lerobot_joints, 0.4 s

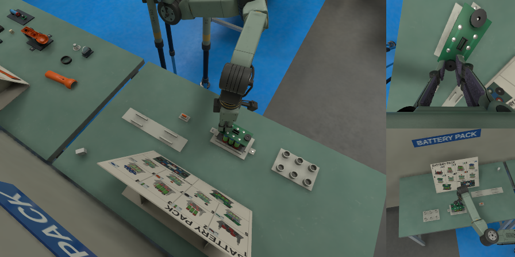R joints -69 110 90 84 70 93 -106, 734 244 102, 0 0 -100, 100 2 0, 22. Torso joints 579. Base. Camera 1083 181 757, -44 -6 -90, -10 100 -3
{"j1.pos": -69.4, "j2.pos": 109.8, "j3.pos": 89.6, "j4.pos": 83.8, "j5.pos": 70.4, "j6.pos": 92.5, "j7.pos": -105.8, "grip.pos": 18, "t1.pos": 579.1, "forward.pos": 0.0, "left.pos": 0.0, "turn_left.pos": 0.0}

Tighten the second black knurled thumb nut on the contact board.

{"j1.pos": -69.5, "j2.pos": 106.1, "j3.pos": 85.4, "j4.pos": 84.0, "j5.pos": 74.4, "j6.pos": 95.9, "j7.pos": -52.4, "grip.pos": 11, "t1.pos": 579.2, "forward.pos": 0.1, "left.pos": 0.1, "turn_left.pos": 0.0}
